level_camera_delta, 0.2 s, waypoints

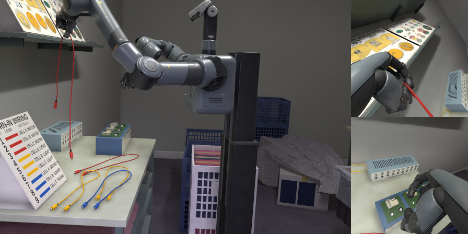R -231 158 1805, -22 94 -25, -63 6 78, 10, tips 17 28 108, 26 65 109, 6 43 75, -13 40 67. L -437 -69 1494, -27 86 44, 44 52 -74, 0, tips 13 -44 107, 24 -46 108, 6 -45 63, -14 -43 56. Base. Camera 1307, 1 16 99, 100 -4 0

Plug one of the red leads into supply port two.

R500501499500500500501t500499500i500501500m500500500r500500500 L486514518500499500500t506490494i499509493m500500500r500500500
